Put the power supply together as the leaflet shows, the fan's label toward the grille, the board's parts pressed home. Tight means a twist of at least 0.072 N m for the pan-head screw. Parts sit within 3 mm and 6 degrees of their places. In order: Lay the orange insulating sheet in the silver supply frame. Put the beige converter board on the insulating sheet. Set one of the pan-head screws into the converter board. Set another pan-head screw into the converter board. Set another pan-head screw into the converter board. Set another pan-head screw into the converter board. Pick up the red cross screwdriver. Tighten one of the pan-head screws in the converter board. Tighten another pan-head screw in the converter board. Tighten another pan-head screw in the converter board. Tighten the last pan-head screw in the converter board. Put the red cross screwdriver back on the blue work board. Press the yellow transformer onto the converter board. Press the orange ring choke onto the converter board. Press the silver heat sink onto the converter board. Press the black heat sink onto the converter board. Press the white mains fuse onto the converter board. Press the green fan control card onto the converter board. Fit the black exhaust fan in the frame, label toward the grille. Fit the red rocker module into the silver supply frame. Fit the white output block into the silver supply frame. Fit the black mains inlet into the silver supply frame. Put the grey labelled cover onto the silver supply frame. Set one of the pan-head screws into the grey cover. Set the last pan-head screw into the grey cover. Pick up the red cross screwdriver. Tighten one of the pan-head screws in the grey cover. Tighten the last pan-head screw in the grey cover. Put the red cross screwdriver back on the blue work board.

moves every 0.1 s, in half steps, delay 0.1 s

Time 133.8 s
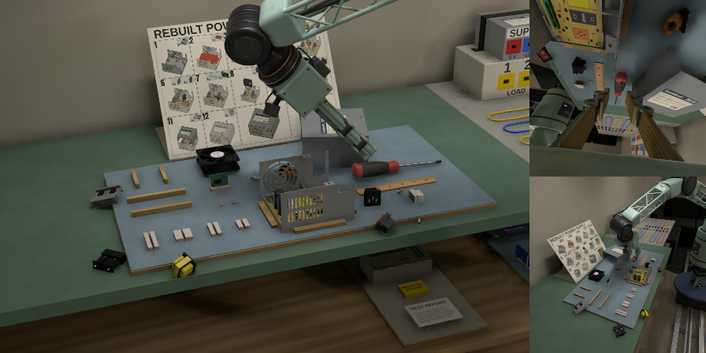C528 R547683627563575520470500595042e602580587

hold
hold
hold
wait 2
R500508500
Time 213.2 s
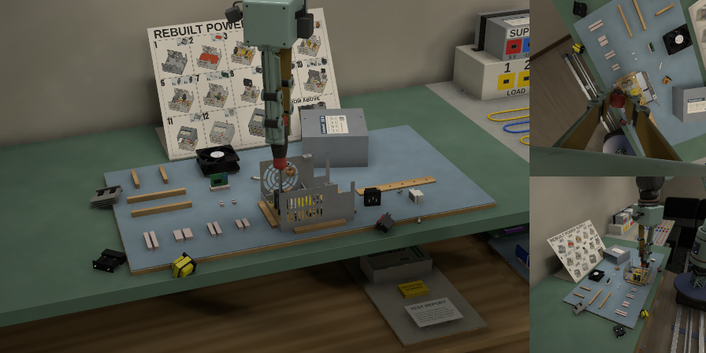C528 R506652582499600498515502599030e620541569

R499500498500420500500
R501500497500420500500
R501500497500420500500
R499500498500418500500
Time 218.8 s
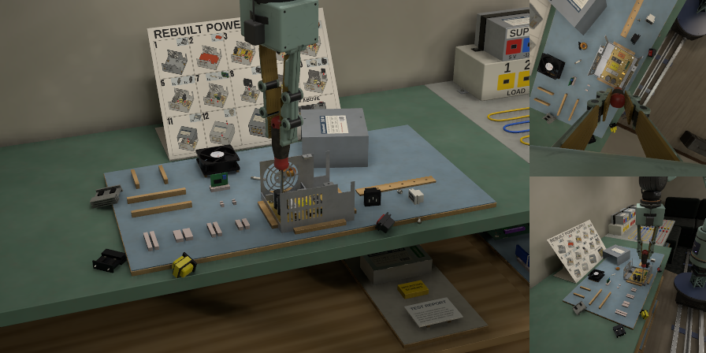C528 R507652581499600501570501429030e622539568

R499500503500424500500
R498500501500422500500
R498498501500422500500
R498498501500422500500
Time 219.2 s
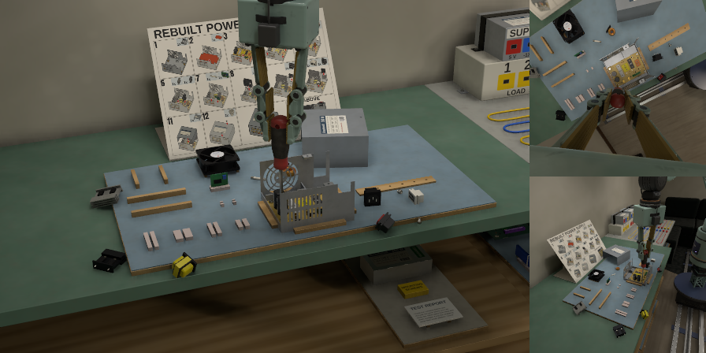C528 R507652582499600501598501480030e622539568

R498500501500422500500
R498500501500422500500
R498500501500422500500
R498498501500422500500
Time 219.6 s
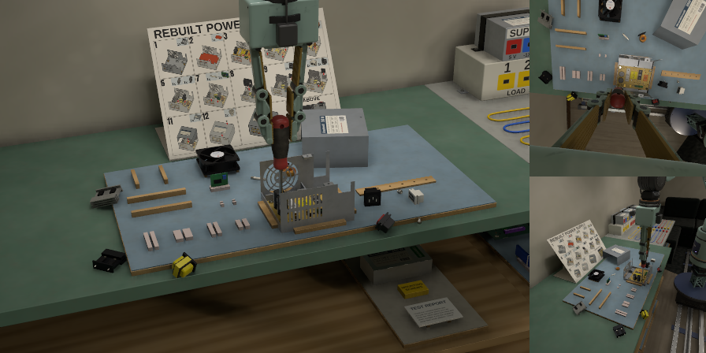C528 R506652582499600500592501540030e621539569

R497500499500422500500
R499500498500422500500
R499500498500420500500
R500500500500420500500
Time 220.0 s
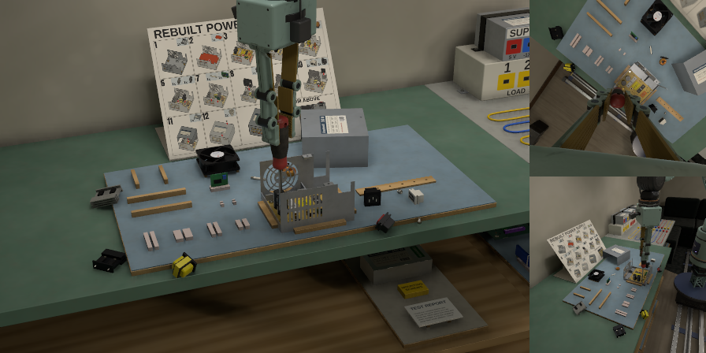C528 R506652582499600499553501585030e621540569

R498502501500422500500
R497500499500422500500
R499500498500422500500
R499500498500422500500
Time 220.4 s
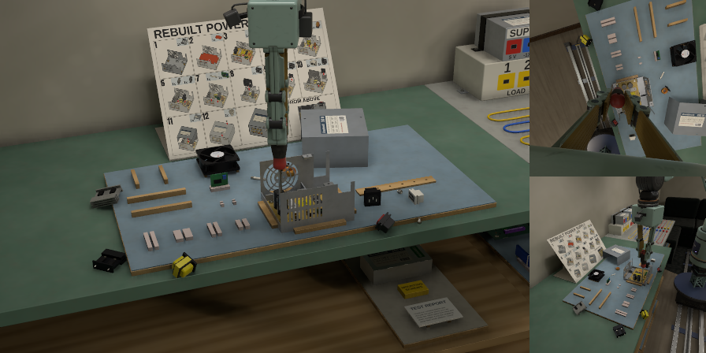C528 R506652581500600498495502600030e620541569

R499500498500422500500
R499498498500422500500
R501498497500420500500
R501500497500418500500
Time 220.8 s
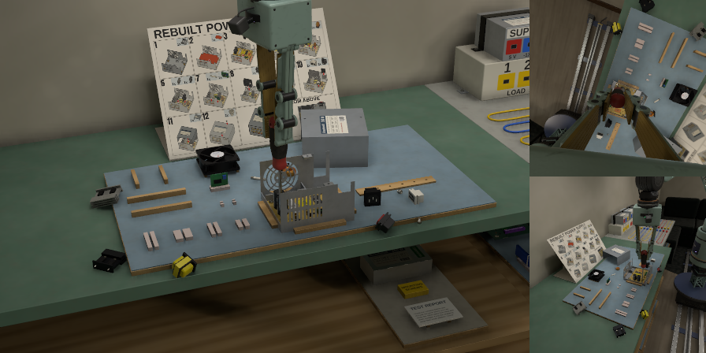C528 R506652581501600498439502579030e620542569

R501500497500418500500
R501500497500418500500
R501498497500418500500
R502500499500418500500
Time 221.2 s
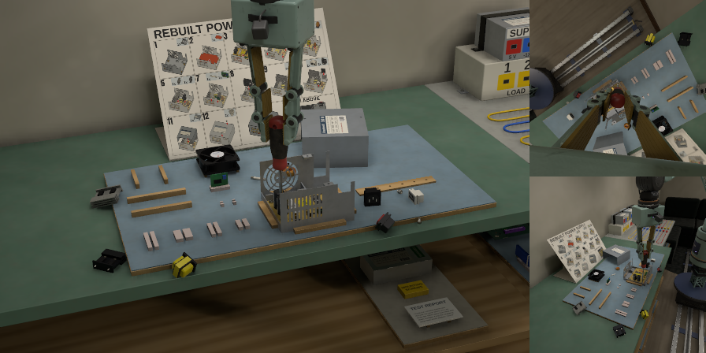C528 R506652581501600499404502527030e619542568

R502500499500420500500
R502500499500422500500
R502506499500448500500
R502514499500480500500
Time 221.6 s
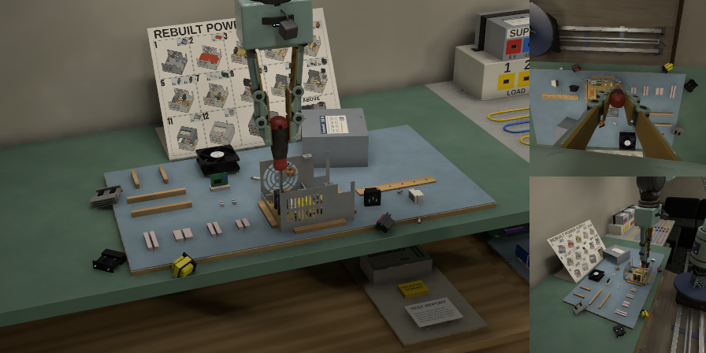C528 R506652580502600500403502474030e619542568

R500512500
R500504500
hold
hold
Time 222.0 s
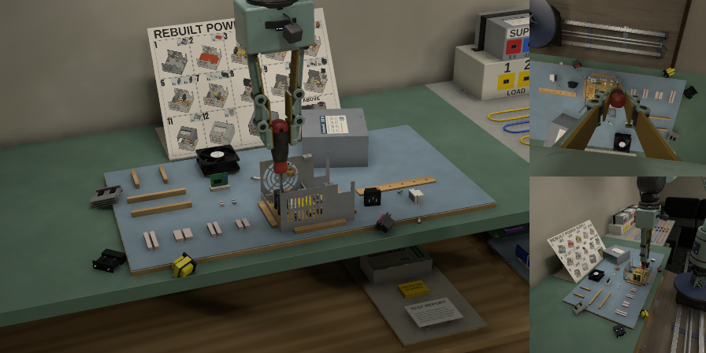C528 R506654580502600500404502473030e619542568

R498504501500536500500
R498504501500570500500
R498504501500582500500
R498504501500584500500
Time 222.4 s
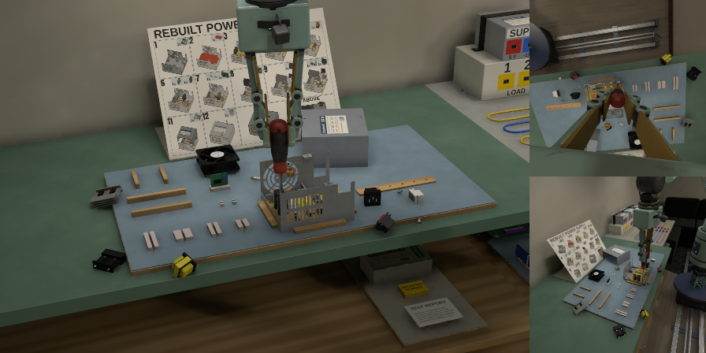C528 R506654580502600499401502514030e619543568

R498504501500584500500
R499504503500582500500
R499504503500584500500
R499504503500584500500
